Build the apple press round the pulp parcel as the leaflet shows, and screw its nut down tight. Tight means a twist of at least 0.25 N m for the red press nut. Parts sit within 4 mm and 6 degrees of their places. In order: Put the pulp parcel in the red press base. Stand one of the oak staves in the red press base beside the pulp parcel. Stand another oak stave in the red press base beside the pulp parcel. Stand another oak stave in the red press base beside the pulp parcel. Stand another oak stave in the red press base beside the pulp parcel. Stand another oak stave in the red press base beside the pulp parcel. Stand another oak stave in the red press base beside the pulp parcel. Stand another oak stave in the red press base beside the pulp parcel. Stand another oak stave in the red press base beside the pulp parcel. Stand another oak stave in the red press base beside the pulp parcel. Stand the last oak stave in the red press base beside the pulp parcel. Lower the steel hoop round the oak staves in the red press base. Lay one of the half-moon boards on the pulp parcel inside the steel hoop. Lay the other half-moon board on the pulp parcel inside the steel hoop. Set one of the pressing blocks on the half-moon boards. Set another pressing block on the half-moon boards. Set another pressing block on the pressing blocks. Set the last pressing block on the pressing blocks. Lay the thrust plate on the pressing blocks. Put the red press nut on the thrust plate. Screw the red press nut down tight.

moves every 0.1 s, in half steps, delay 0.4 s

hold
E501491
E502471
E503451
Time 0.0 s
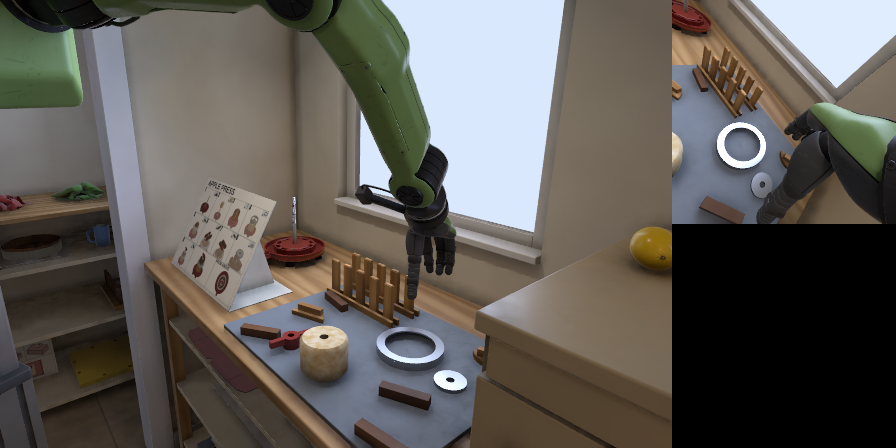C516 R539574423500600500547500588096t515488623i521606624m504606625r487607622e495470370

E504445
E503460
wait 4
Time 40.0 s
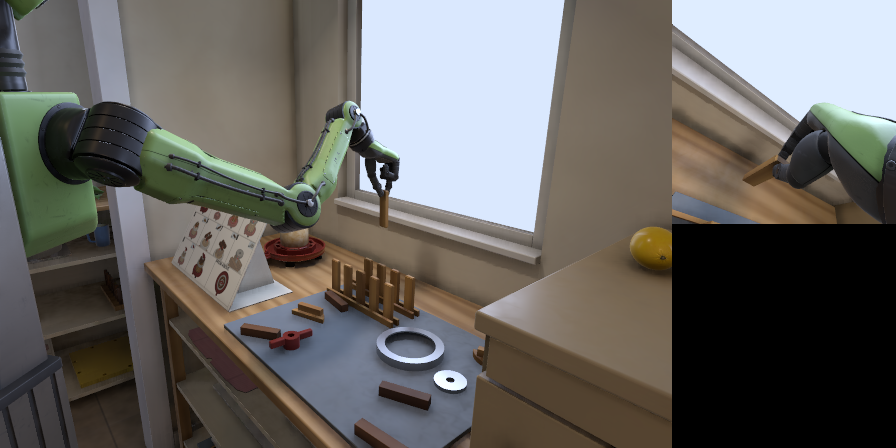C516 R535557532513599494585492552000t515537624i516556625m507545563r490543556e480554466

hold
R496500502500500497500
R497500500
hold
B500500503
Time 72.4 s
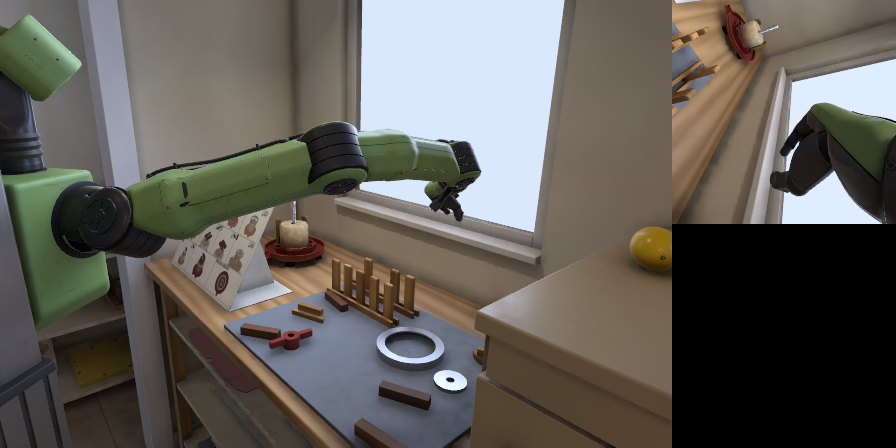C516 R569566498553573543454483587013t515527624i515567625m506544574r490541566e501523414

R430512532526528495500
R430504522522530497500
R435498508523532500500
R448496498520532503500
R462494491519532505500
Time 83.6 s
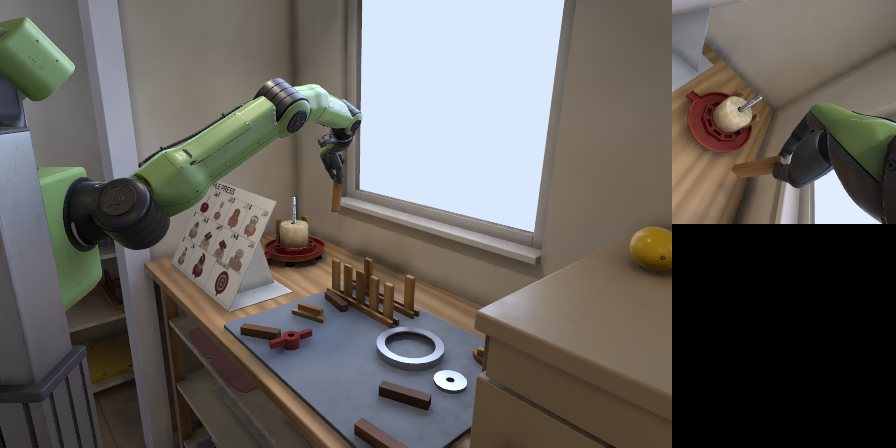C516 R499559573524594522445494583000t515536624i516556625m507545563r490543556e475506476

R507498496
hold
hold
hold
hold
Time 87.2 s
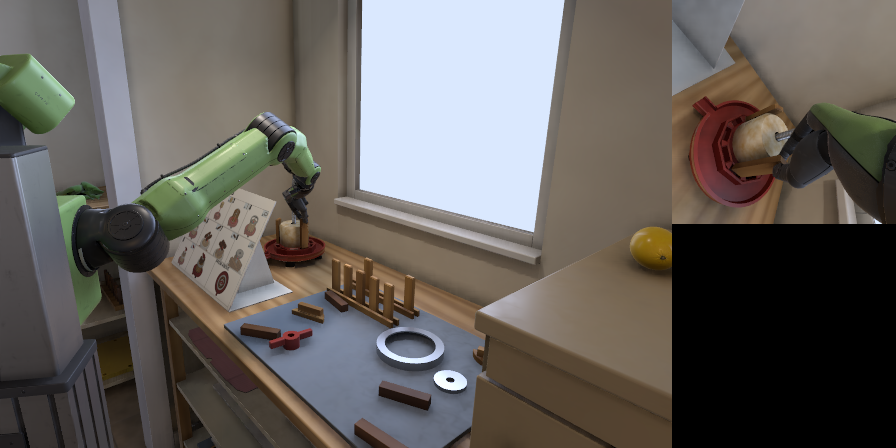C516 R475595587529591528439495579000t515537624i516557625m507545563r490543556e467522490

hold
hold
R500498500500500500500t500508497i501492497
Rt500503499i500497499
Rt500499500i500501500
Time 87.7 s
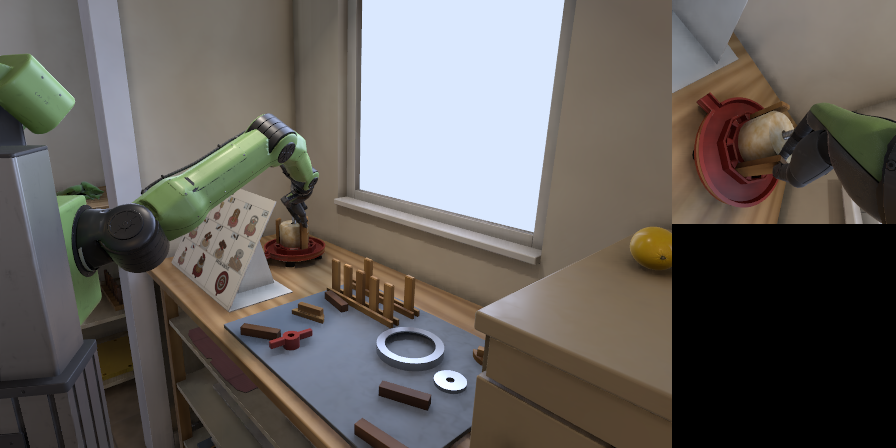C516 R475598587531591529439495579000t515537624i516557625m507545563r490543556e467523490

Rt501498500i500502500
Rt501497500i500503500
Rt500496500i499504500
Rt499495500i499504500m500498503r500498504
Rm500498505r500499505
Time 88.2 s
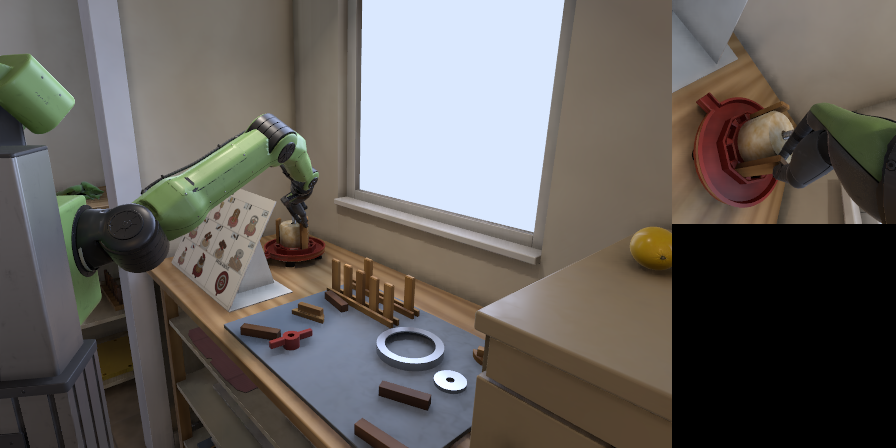C516 R475597587531591529439495579001t515536624i516558625m507545563r490543556e467523490

Rt500498500m500499507r500500506
Ri500501500m500500504r500499506
hold
R500488500498498501500m500500502r500498504
R500476500499496503500
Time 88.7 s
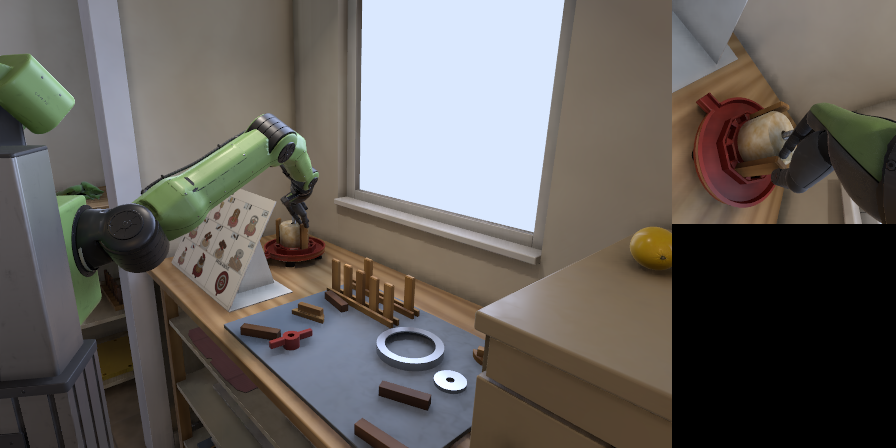C516 R475597587531591529439495579008t515530624i515563625m507543567r490542560e467523490

R500458500500496504500m500500502r500500501
R501452497498494505500m500500502
R502464499m500500502
Rm499500502
Rm499501502
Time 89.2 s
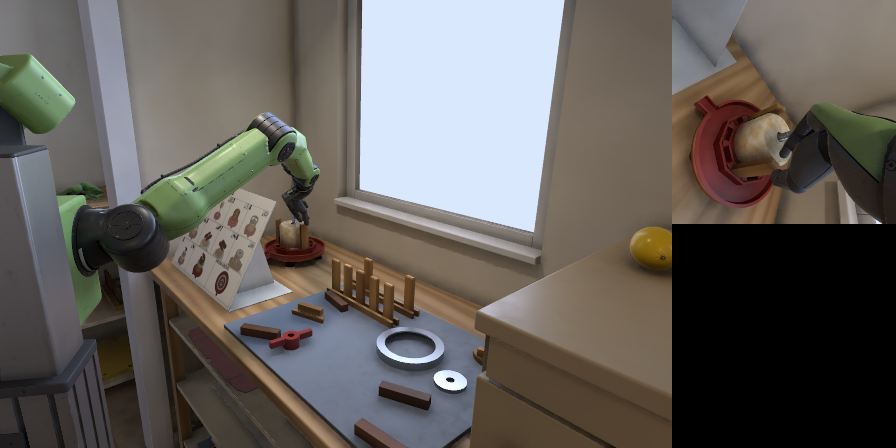C516 R475594587529591529438495578009t515530624i515564625m507543571r490540566e467522490

hold
hold
hold
B500500497
B500500487
B500500471
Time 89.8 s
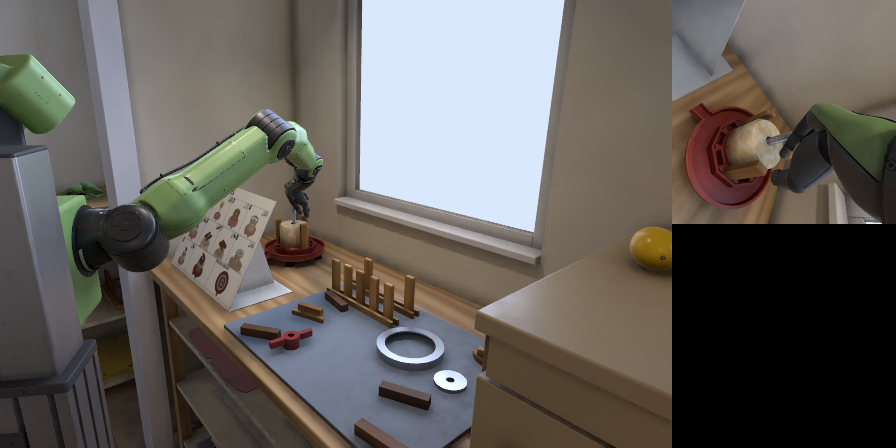C516 R475588587527592529436494577009t515530624i515564625m506544574r490540566e467521489

R503498496 B500500455
R504498495 B500500443
B500500434
R502500499 B500500427
B500500424
B500500425
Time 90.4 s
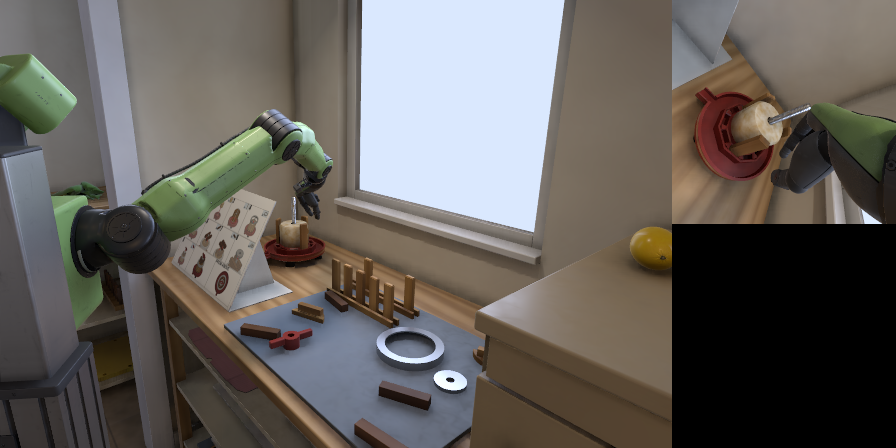C516 R488589579529592527442494581009t515530624i515564625m506544574r490540566e472521482

B500500429
B500500436
B500500446
B500500459
R496500502 B500500473
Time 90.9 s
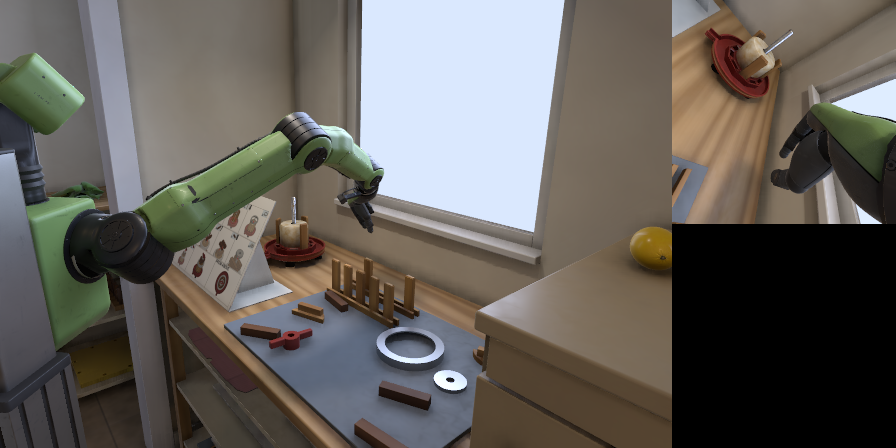C516 R527589544535592519465494593009t515530624i515564625m506544574r490540566e487521454

hold
R497498505
hold
hold
hold
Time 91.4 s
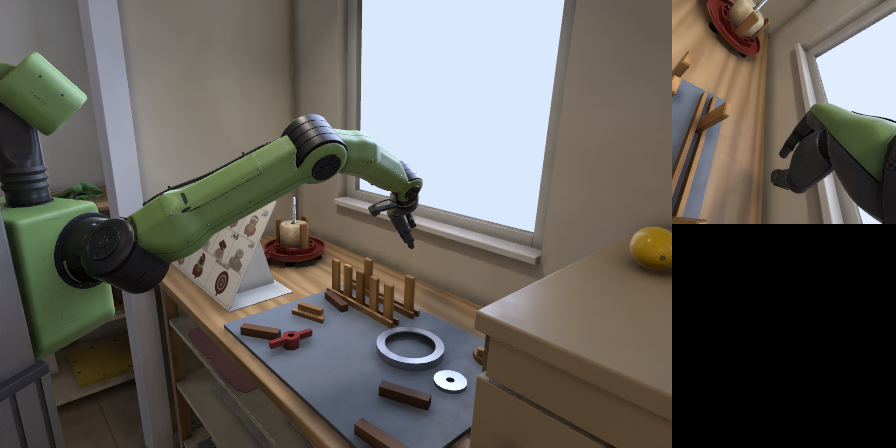C516 R548589514537592513482494598009t515530624i515564625m506544574r490540566e492521433

hold
R488522518508510491500t500497500i500503500
R478542533516520484500
R472544527519524479500
R476530511523522477500
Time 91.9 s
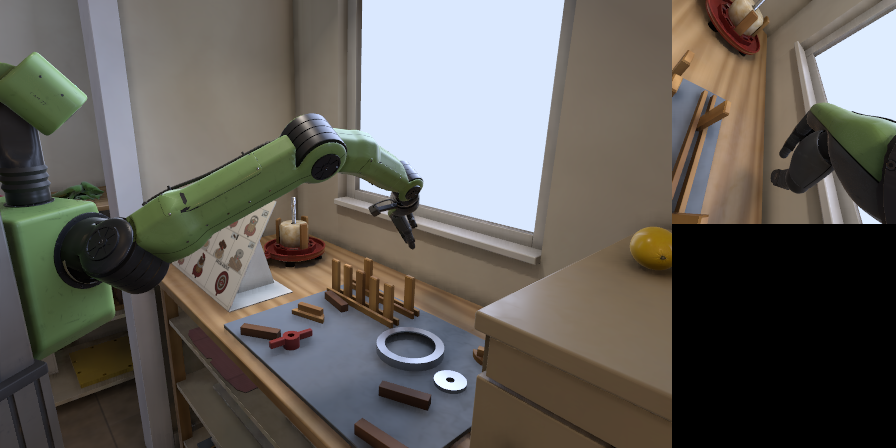C516 R548588514537592512482494598009t515530624i515564625m506544574r490540566e492521433

R484510487524520478500
R494492469524518478500
R508476455524518478500
R518464445524520478500
R525458437524520478500
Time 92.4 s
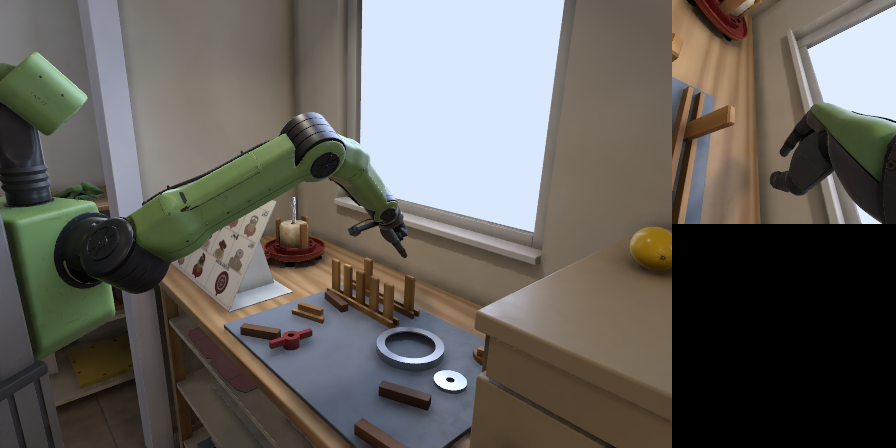C516 R544596520551584517495483598014t515527624i516567625m506544574r490540566e492520433

R528460432523520479500
R526466436521520483500
R522472442522520486500
R516480455519518489500
R512488472516514491500
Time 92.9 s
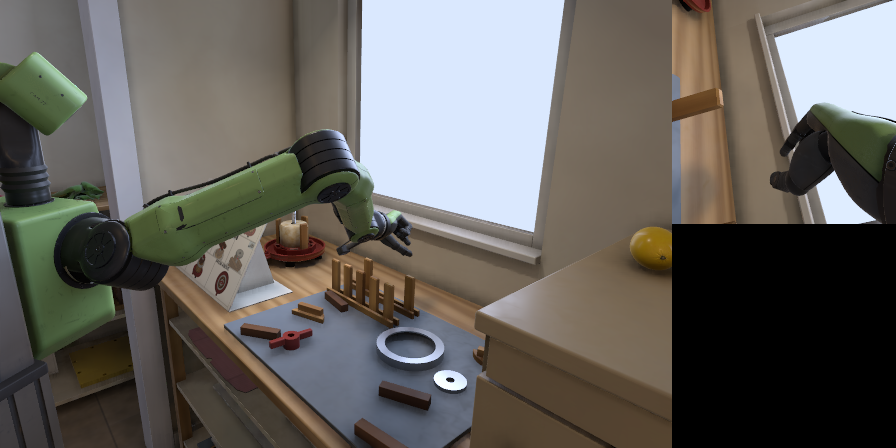C516 R547589508570567524506461592014t515527624i516567625m506544574r490540566e498527413

R505494489514512493500
R495496504512510496500
R483496522514510500500
R474490543514510504500
R468486558513508509500
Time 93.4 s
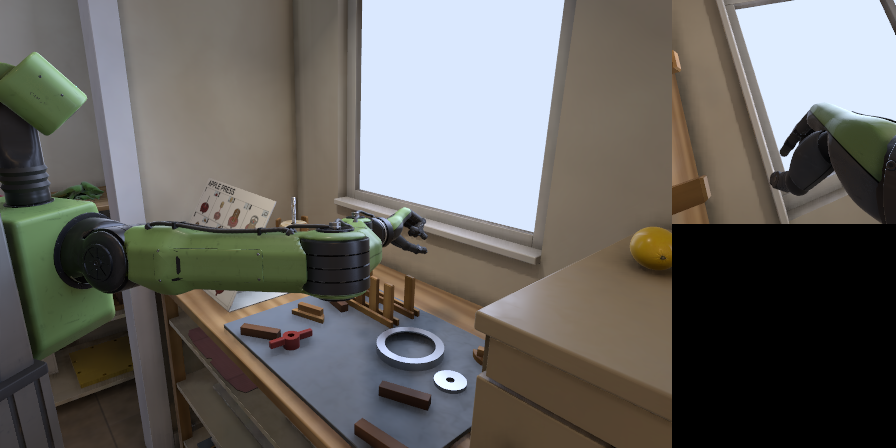C516 R553582495581555522515444581014t515527624i516567625m506544574r490540566e501558391

R471484558509510516500
R474488545504514522500
R484498521498518528500
R501512491496522528500
R516520470492526526500
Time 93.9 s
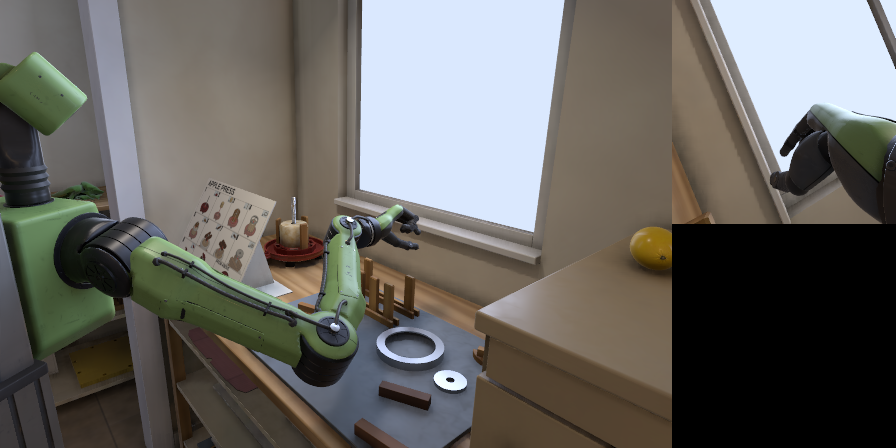C516 R548581502581554522524435572014t515527624i516567625m506544574r490540566e496597405

R522524457491528525500
R522526452489528524500
R521524451490528522500
R518522452487526523500
R514522457486524524500
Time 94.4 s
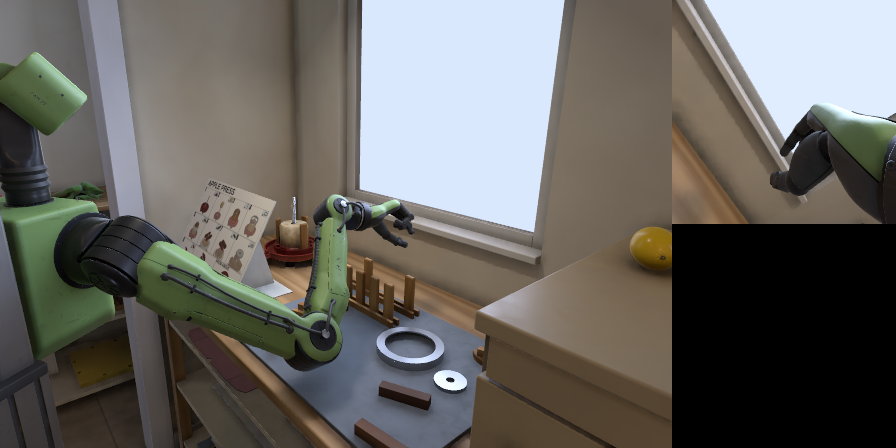C516 R545583505569572507550445567014t515527624i516567625m506544574r490540566e490605426

R507520471482518527500
R497518486480512530500
R487512508480502530500
R481506526481492528500
R483500525487490520500
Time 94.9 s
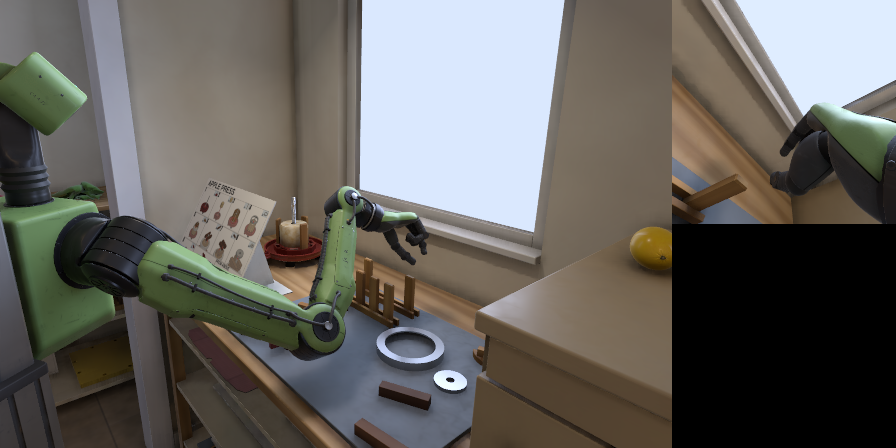C516 R549590492551584485575465557014t515527624i516567625m506544574r490540566e492602429

hold
R497500501
R498500499500500500500
hold
R499514502
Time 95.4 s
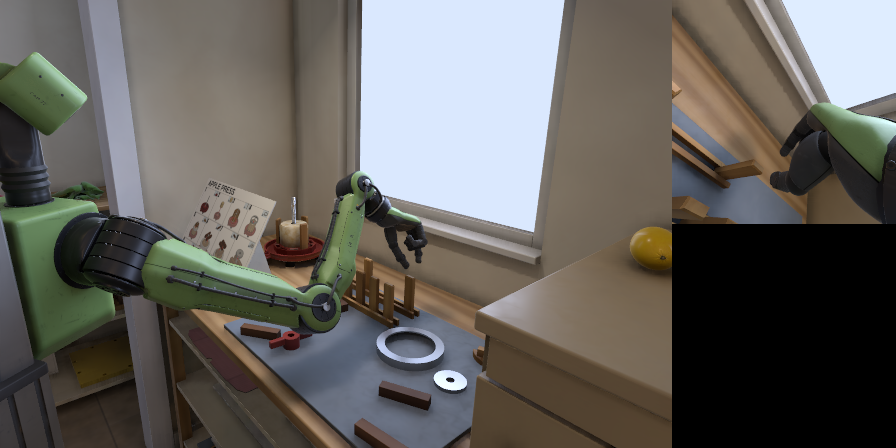C516 R546593494530590470580493560014t515527624i516567625m506544574r490540566e490598443

R497534501498500499500
R497542501
R500538500498500499500t500502500i499499500
R500530500t500504499i500497499
R500524500t500501500i500499500
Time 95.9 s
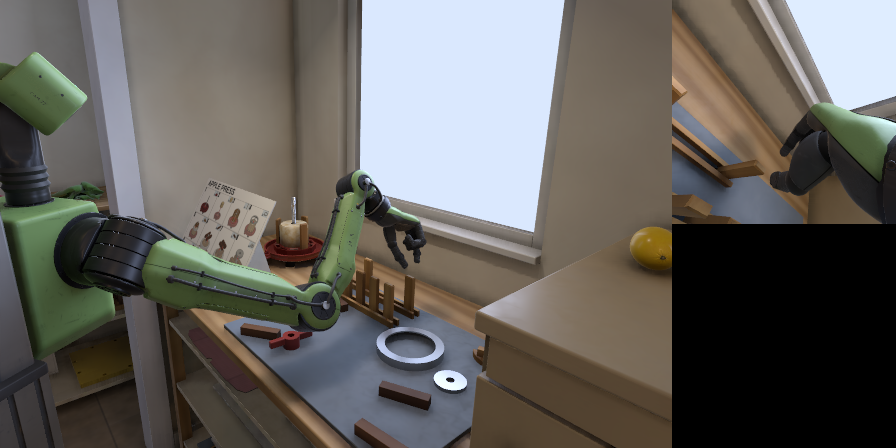C516 R545594494530590469580494560014t515527624i516567625m506544574r490540566e490598443

R499516502t500502500i500498500
Rt500505499i500495499m500500498r500500499
Rt501510497i501490497m500500497r500500497
Rt500499500i499500500m500500501r500500501
Rt500501500i500499500m500500501r500500501
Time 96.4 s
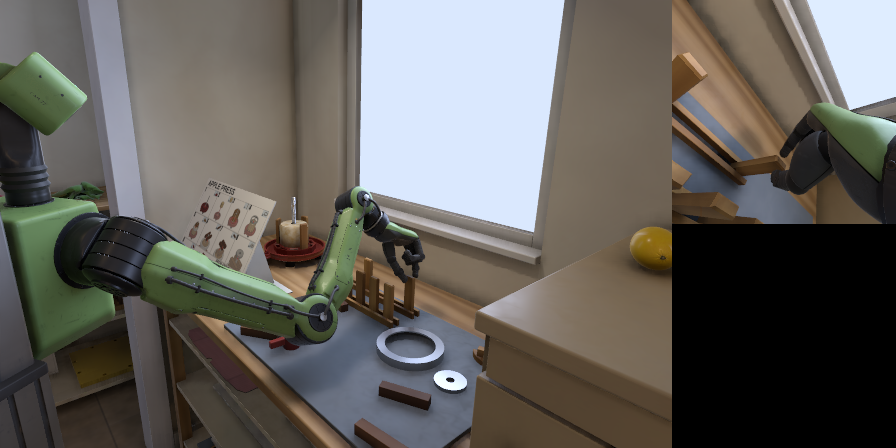C516 R545603494530590468580495560010t515529624i516565625m506544574r490540566e488603440

Rt500503499i500497499m500500498r500501498
Rt501508498i501492498r500500497
Rt499496501i499504501m500499500r500499500
Rt500497501i500504501m500500503r500499503
Rt500501500i500499500m500500501r500500501
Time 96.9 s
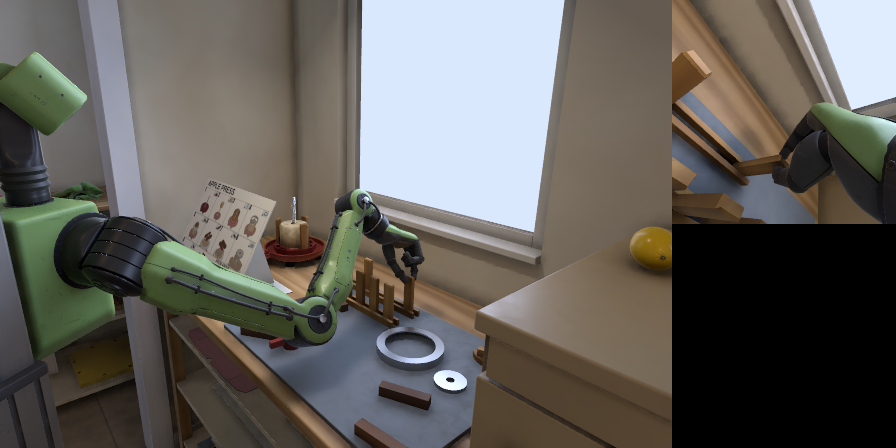C516 R545604494530590468580495560005t515533623i516561624m506544574r490540566e488603440

Rt501509498i501492498m500500497r500500497
Rr500500497
Rt499496501i499504501m500500502r500500502
Rt500499500i500501500m500500503r500500503
Rt500504499i500496499m500501500r500501500
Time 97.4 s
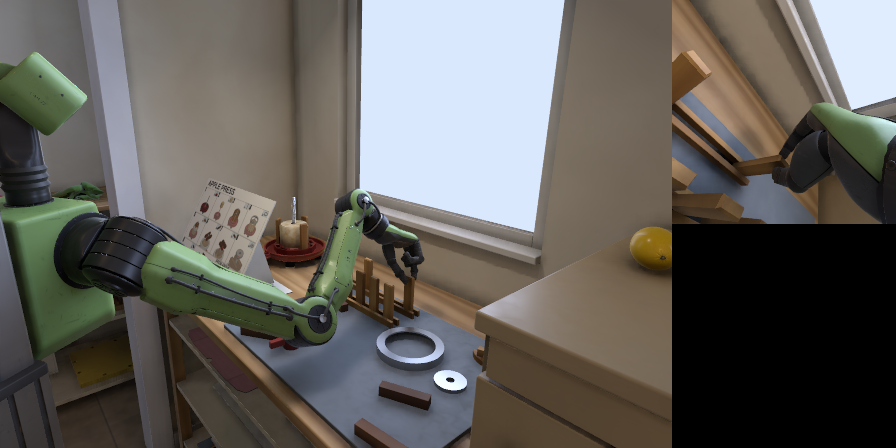C516 R545604494530590468580495560004t515533623i516561624m506543573r490540565e488603440

Rt501509498i501491498m500500497r500500497
Ri501493498r500500497
Ri501493498m500500497r500500497
Rt500508498i501492498m500500497r500500497
Rm500500497
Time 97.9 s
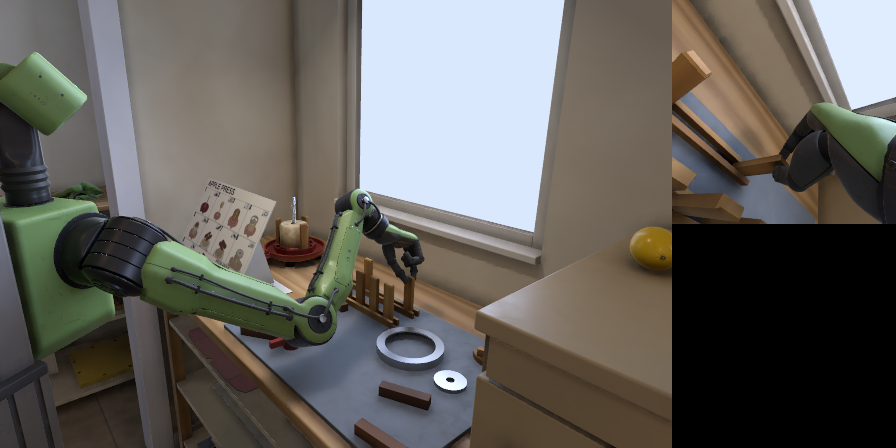C516 R545604494530590468580495560001t515535623i516559624m506543573r490540565e488603440

Rm500500497r500501497
R500488500t501509497i501491497m500500497
R500474500500498500500
R501446496501498498500t501510497m500500497r500501498
R501420491503498495500
